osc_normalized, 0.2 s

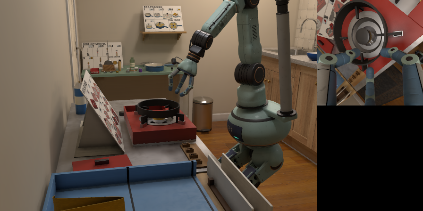R 411 107 194, 47 2 -88, -88 -1 -47, 46, tips 0 -31 146, 27 16 147, -27 16 147. Base. Camera 917 1370 535, -30 -91 -29, -95 31 0

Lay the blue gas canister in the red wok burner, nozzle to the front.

[0.000, 0.000, 0.000, 0.000, 0.000, 0.000, 0.36, 0.000, 0.000, 0.000, 0.000, 0.000, 0.000, 0.000, 0.000, 0.000, 0.041, 0.040, 0.000]
